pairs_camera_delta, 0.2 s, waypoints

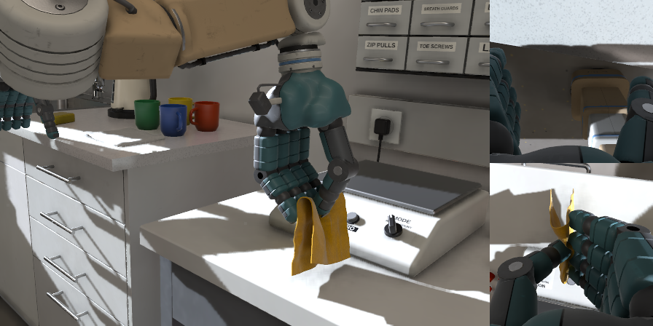R 98 50 671, 11 98 15, -77 0 64, 0, tips 0 -14 180, 43 7 183, 14 7 184, -14 7 184, -43 7 183. L -583 -102 1265, -3 97 24, 84 16 -53, 156, tips 0 97 180, 43 -93 183, 14 -93 183, -14 -93 183, -43 -93 183. Camera 1172, 3 -97 -24

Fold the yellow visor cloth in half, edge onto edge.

R: position x=+7 y=-6 z=-7 rotation rx=-1.3 ry=-0.3 rz=-1.9 thumb thumb_x=+0 thumb_y=+20 thumb_z=-10 index index_x=+0 index_y=-8 index_z=-4 middle middle_x=+0 middle_y=-8 middle_z=-4 ring ring_x=+0 ring_y=-8 ring_z=-4 little little_x=+0 little_y=-8 little_z=-4 | L: position x=+0 y=+0 z=+0 rotation rx=+0.0 ry=+0.0 rz=-0.1
